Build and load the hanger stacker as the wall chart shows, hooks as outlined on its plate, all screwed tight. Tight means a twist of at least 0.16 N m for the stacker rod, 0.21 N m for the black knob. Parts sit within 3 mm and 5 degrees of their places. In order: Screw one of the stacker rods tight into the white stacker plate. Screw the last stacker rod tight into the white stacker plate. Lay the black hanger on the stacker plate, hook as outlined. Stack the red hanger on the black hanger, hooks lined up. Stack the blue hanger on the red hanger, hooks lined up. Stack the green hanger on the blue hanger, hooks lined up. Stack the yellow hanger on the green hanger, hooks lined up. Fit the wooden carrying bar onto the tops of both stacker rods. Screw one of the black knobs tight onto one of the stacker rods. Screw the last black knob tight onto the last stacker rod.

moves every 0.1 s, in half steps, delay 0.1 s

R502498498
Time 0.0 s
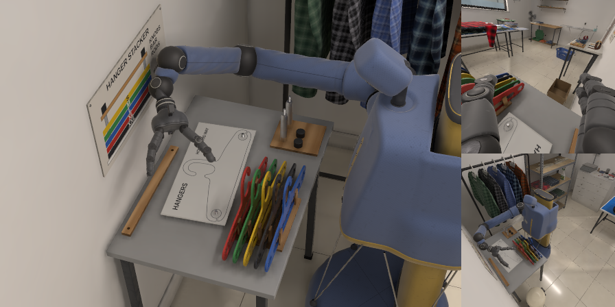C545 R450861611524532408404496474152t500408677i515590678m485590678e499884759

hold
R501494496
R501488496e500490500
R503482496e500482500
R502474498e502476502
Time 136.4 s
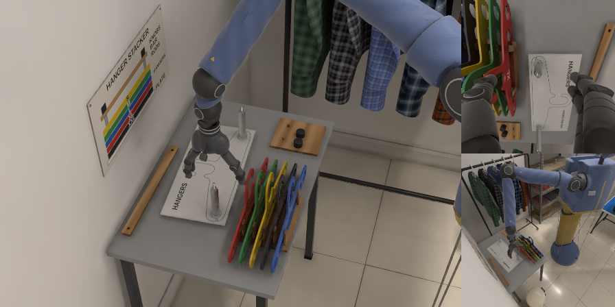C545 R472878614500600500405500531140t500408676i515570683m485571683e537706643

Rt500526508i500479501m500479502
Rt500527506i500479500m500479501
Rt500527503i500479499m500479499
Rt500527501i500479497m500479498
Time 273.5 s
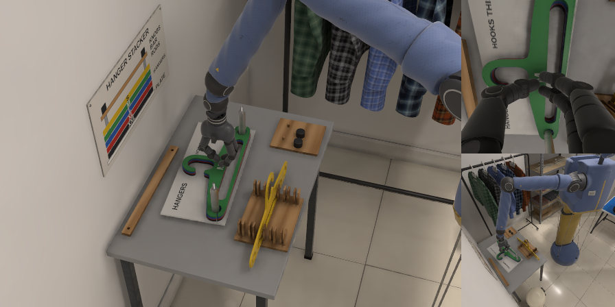C545 R476909660498600505595504468000t500491671i515511675m485512676e529725641

R527468466516558529500t500494505
R528464464512564530500t500496503
R528464464506566529500
R526462463500568528500
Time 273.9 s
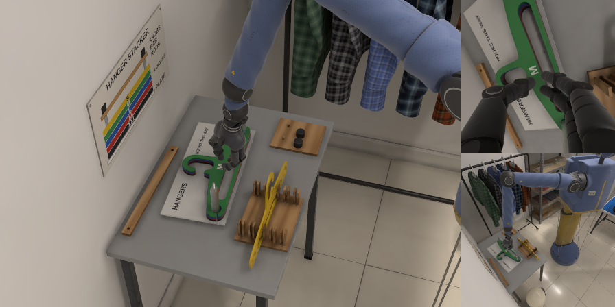C545 R480903654482596519570526433008t500484676i515514678m485514678e530715640

R524458463496568528500
R522452463492568527500
R524450463486568526500
R521448465484566526500
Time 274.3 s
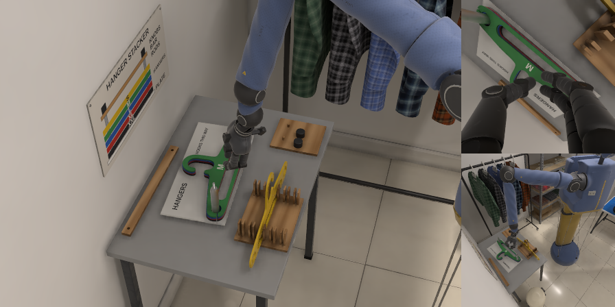C545 R485894646474593526522532408008t500484676i515514678m485514678e533707640

R521448465482566524500
R519446464479566521500
R521446465475566519500
R524446463473568516500
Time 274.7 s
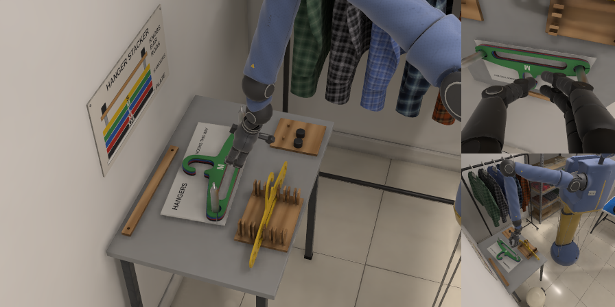C545 R489883638471592526470517406008t500484676i515514678m485514678e537698640

R526450461474568514500
R528452458472568512500
R535456457471568508500
R537460455473568506500
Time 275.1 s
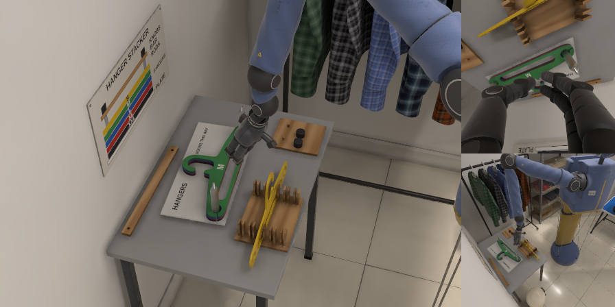C545 R495873630474594521427495431008t500484676i515514678m485514678e544689642

R541466454473568502500
R544470450472568500500
R548474450472568496500
R550478451475568490500
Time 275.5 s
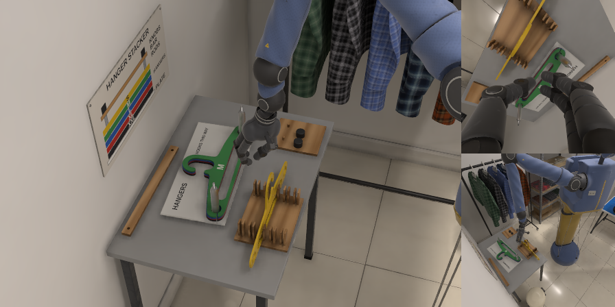C545 R504866619481597513404484478008t500484676i515514678m485514678e550683644

R550484449476566484500
R541496457480554483500
R531508470484540484500
R519522483490524488500
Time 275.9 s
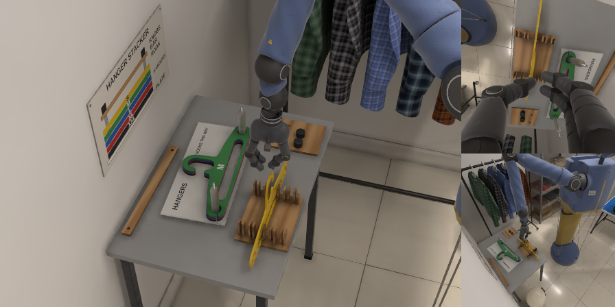C545 R513864610495600503403494523008t500484676i515514678m485514678e554681645

R509530493495510493500
R504522499
hold
hold
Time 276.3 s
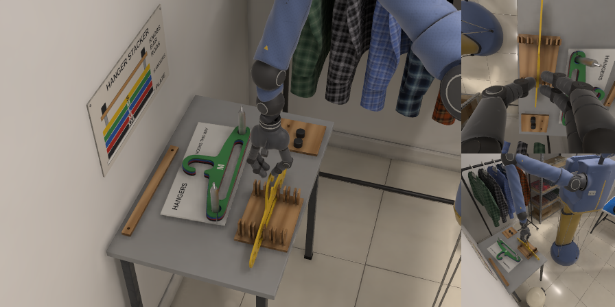C545 R515870608500600500405500530008t500484676i515514678m485514678e552687646

hold
hold
hold
R502504500
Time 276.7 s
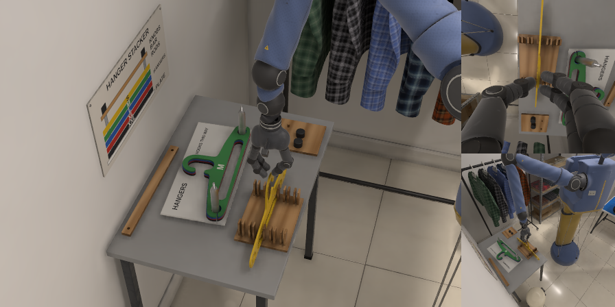C545 R515869608500600500405500530008t500484676i515514678m485514678e552687646

R502508498
R502510498
R502508500
R502508500
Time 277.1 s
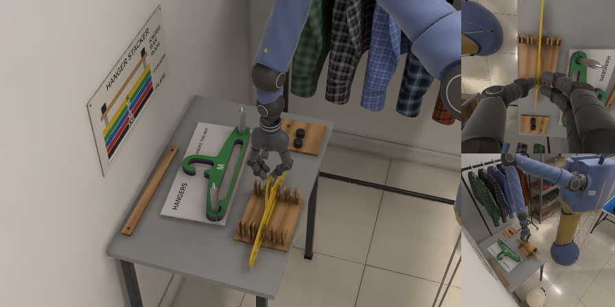C545 R515872608500600500405500530008t500484676i515514678m485514678e551688647

R502508498500498500500
R504508499
R504508501
R502510500
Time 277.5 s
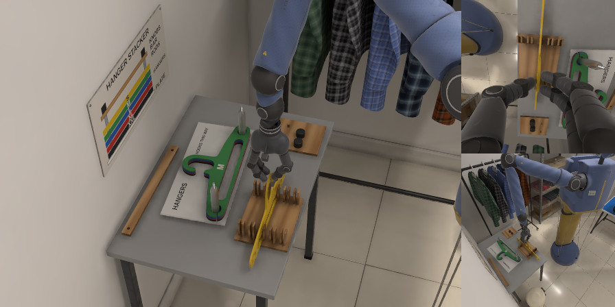C545 R515874608500600500404500529008t500484676i515514678m485514678e549690647

R502510498
R504506499
R504502499
hold
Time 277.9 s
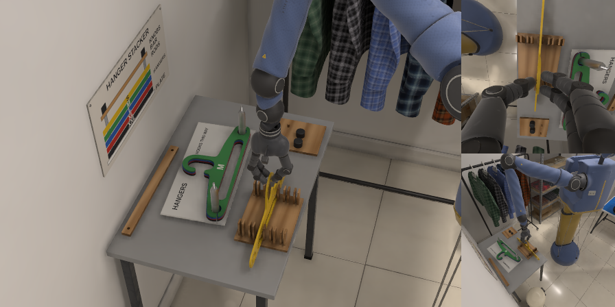C545 R515876608500600500404500529008t500484676i515514678m485514678e548692647

hold
Rt500502500i500498500m500498500
Rt500516493i500485493m500485493
Rm500486493
Rt500520490i500484492m500485492
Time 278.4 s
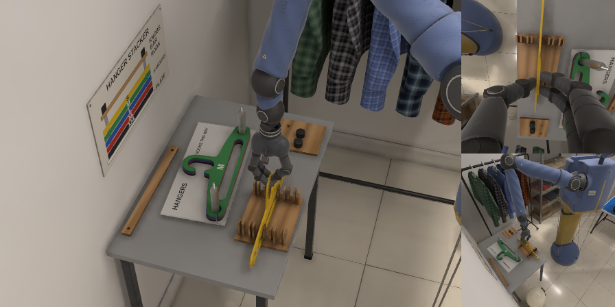C545 R515876608500600500404500529000t500488675i515511676m485511676e548693647

Rt500524488i500482491m500482491
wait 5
R502478500
R502458500
R502444500
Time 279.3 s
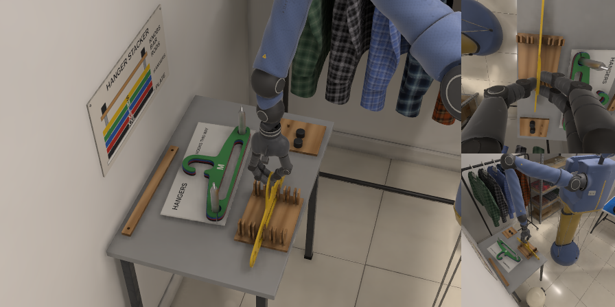C545 R515875608500600500404500529000t500489675i515511676m485510676e549691647

R502436500
R496416512500500502500
R488398527499498504500
R473398549498496512500
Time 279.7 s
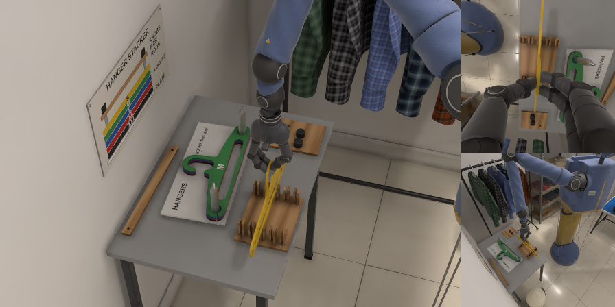C545 R514861609499600500404499529000t500489675i515511676m485510676e556679646

R458412565497496518500
R444430577498498528500
R433446581501500536500
R429476585504502543500e546508529
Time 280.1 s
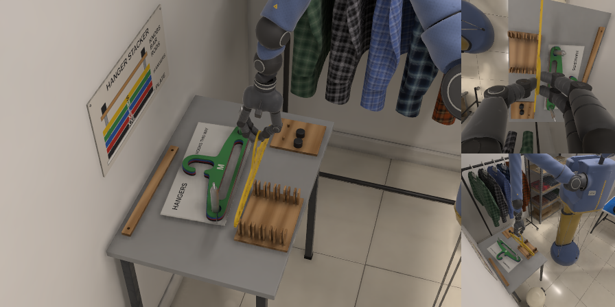C545 R505842622486599499405487527000t500489675i515511676m485510676e572664645

R427504586507504546500
R433536583510504540500
R442562580513502534500
R455580574514500526500
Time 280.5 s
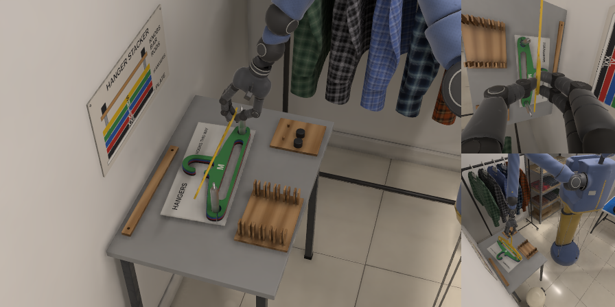C545 R489842640458591503413459527000t500489675i515511676m485510676e579668652

R465590570515498520500
R473596563514498514500
R482594554513498510500
R491580533509498505500
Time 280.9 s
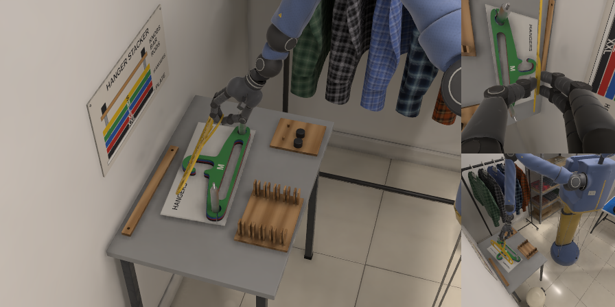C545 R479861656445583510420444522000t500489675i515511676m485510676e570687657

R498558512506500503500
R500532500
R503510496
hold
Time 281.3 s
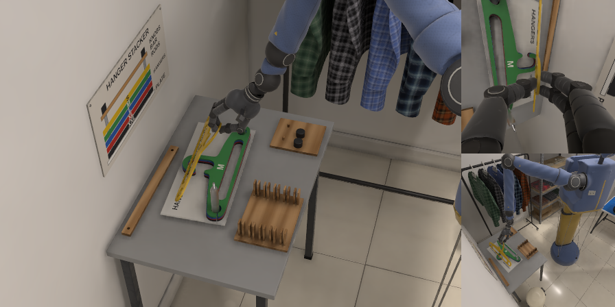C545 R477874661443581513421442519000t500489675i515511676m485510676e562698658

hold
hold
hold
hold
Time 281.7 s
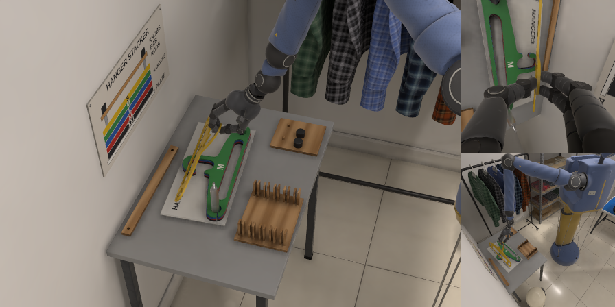C545 R478874661443581513421441519000t500489675i515511676m485510676e562698658

hold
R500496498
hold
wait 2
R502516498
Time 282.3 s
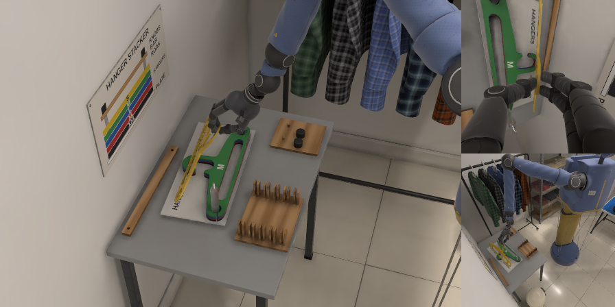C545 R477874661443581513421442519000t500489675i515511676m485510676e562698658

R508536499502500502500
R527548494501500504500
R548548487501500504500
R561554485501500506500
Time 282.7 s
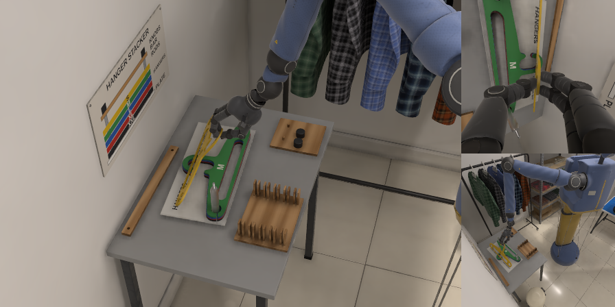C545 R479881661442580514422440519000t500489675i515511676m485510676e558704658

R559560484501500508500
R550566487503500508500
R542570490503500507500
R534570491501500506500
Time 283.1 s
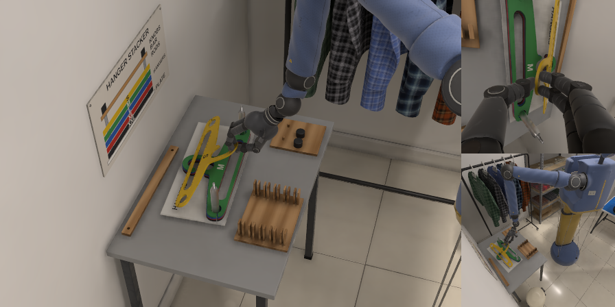C545 R491894658438577515425436518000t500487676i515510675m485510676e551716656

R525566492501500504500
R519558493502500502500
R515546494
R508528497
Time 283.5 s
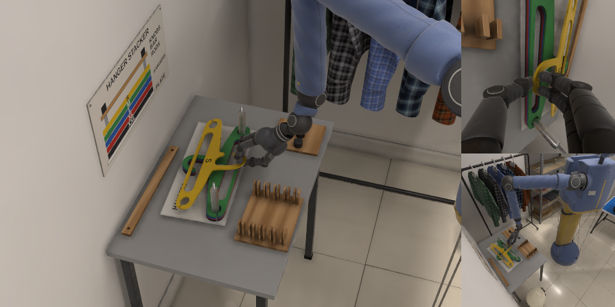C545 R496908657434573516429432517005t500483678i515510675m485510675e542733652

Ri500484493m500484493
hold
hold
R503498496t500493496i500531503m500530503
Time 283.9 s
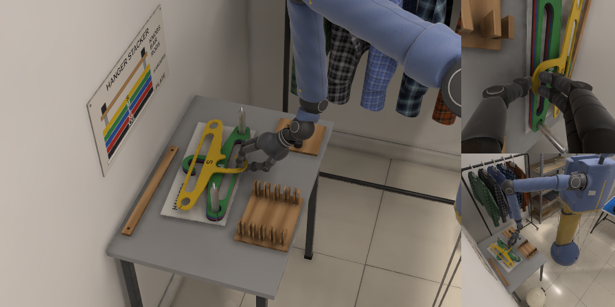C545 R497911657433572516430431517006t500481679i515509675m485510675e540738651

R505496497t500478497i500532503m500532503
R507492497t500479498i500524502m500524502
R513486496t500487500i500509500m500510500
R519480495t500498499
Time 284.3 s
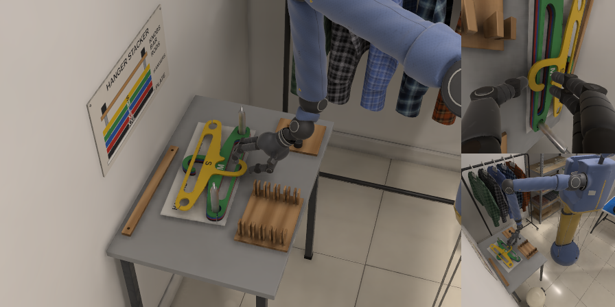C545 R498911656434574516428432517049t500465676i515536677m485536678e540736651

R519476495499500494500t500493495i500506495m500506495
R500470500494500483500t500498490i500497483m500497483
R475466506490498470500t500502485
R445480516488498460500t500505495i500502501m500502501
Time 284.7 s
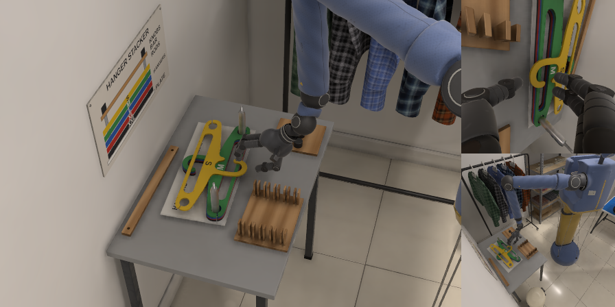C545 R500907655438577515425437518056t500459671i515538670m485538671e544728653

R422500523487498454500t500497501i500501497m500500497
R405510526487500450500t500498500i500499497
R399510524489502448500t500500495
R400506522491502448500t500502498i500499500m500499500
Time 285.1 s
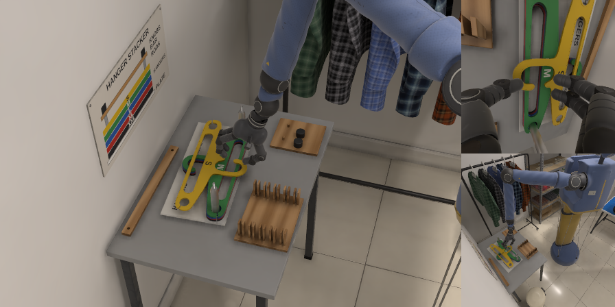C545 R486907660465593506409464521052t500461665i515535662m485535662e548720655

R406504519491502450500t500501498i500500499m500501500
R438508511493502465500t500500501i500499500m500499500
R469516502498502484500t500503499i500497498m500497498
R494512499501500494500t500501498i500501500m500500499
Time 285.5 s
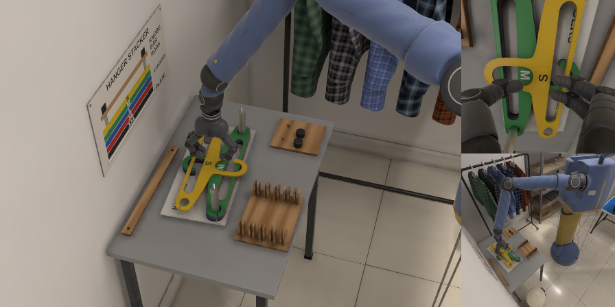C545 R469909664497600499403498523049t500463661i515534661m485535661e538733650

R502504498i500501500m500501500
hold
hold
hold
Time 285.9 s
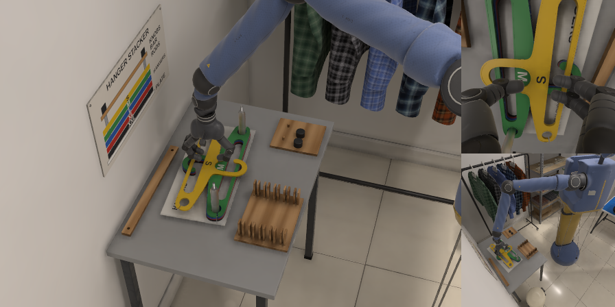C545 R467911663500600500403500523048t500464660i515534661m485534661e536736648

hold
R498510502
R495522503
R498526502
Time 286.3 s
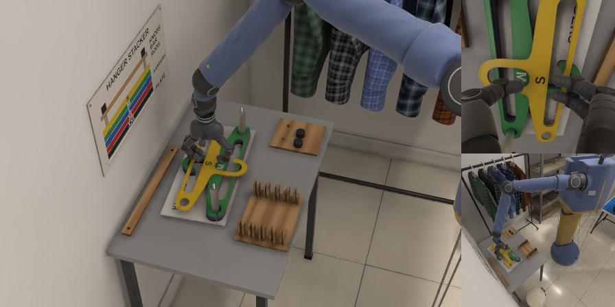C545 R467912664500600500403500523048t500464659i515534661m485535661e536738648

R500522502
R502514500
R502508500
hold
